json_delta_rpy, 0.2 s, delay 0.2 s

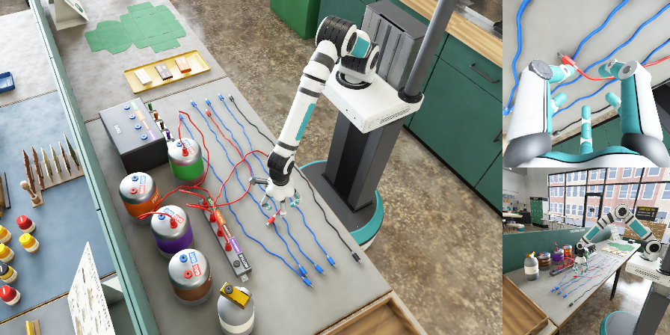R 536 251 90, -7 -2 -100, -100 6 7, 72, tips 0 -43 147, 42 -14 147, 25 35 147, -26 36 146, -42 -14 146. Base. Camera 1008 910 1285, -30 -56 -78, -88 47 0

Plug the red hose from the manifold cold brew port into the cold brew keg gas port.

{"arm": {"position": {"x": 7.4, "y": -2.5, "z": -14.3}, "rotation": {"roll": -1.3, "pitch": 4.4, "yaw": -0.1}, "grip": 0.32, "thumb": {"thumb_x": 0.0, "thumb_y": 1.2, "thumb_z": 0.0}, "index": {"index_x": -0.2, "index_y": 0.8, "index_z": 0.1}, "ring": {"ring_x": -0.7, "ring_y": 0.9, "ring_z": 0.1}, "little": {"little_x": -0.5, "little_y": -0.2, "little_z": 0.1}}}
